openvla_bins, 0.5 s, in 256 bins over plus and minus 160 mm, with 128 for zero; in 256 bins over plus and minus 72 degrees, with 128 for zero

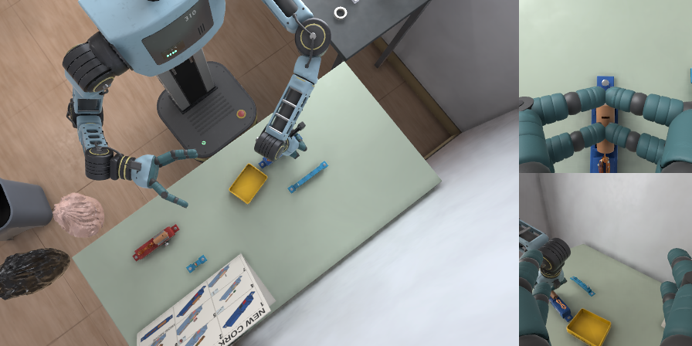R -184 13 897, 98 17 6, -16 97 -17, 112, tips 19 -66 131, 19 66 131, -19 66 131, -19 -66 131. L 118 -115 1193, 41 -19 89, 61 79 -11, 0, tips 19 6 109, 19 -7 109, -19 -7 109, -19 7 109. Base. Camera 1221, 0 -14 -99

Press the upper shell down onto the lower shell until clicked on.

128 128 128 128 128 128 255 128 128 128 128 128 128 128 128 128 128 128 128 118 136 133 107 101 132 0 128 128 128 128 128 128 128 128 128 128 128 128 128 128 128
